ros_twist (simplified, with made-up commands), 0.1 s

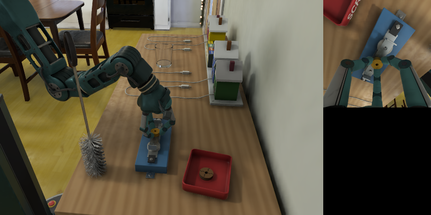R 470 -249 65, 0 0 -100, -94 33 0, 21, tips 0 -19 151, 16 10 151, -16 9 151. Base. Camera 359 -867 584, 17 81 -57, 98 -22 -1

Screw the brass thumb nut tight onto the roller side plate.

twist: {linear: {x: 0.004, y: 0.002, z: 0.009}, angular: {x: 0.00, y: 0.00, z: 0.00}}
gripper: {position: 0.007}
thumb: {thumb_x: 0.000, thumb_y: 0.000, thumb_z: 0.000}
index: {index_x: 0.000, index_y: 0.000, index_z: 0.000}
middle: {middle_x: 0.000, middle_y: 0.000, middle_z: 0.000}
cmd_vel: {linear: {x: 0.000, y: 0.000}, angular: {z: 0.00}}
